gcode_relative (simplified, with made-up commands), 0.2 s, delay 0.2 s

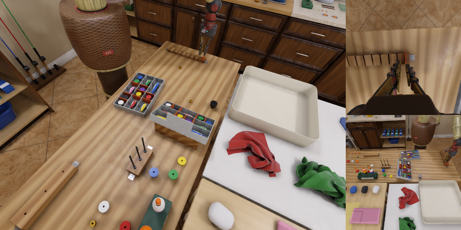R 346 588 79, 0 -1 -100, 79 62 0, 13. Base. Camera 1139 -46 707, -52 29 -81, 43 90 5

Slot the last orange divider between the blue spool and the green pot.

G91 G1 X0.3 Y0.5 Z-0.1
